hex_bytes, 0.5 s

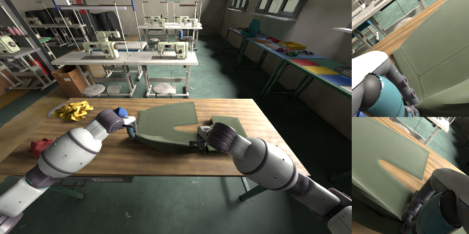R 138 569 350, 1 100 -4, 0 4 100, 0, tips 24 47 153, 31 66 155, 7 59 153. L -271 602 458, -1 100 -4, 1 -4 -100, 1, tips 21 -43 153, 30 -64 155, 5 -65 154. Base. Head 0 45. Camera 1473, 0 71 71, 100 0 0

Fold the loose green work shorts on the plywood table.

800ABB56F85D80A7FBFFF8008008008008008008008008008056A26997897FA7FEFFF80080080080180C801800800800800800800800800
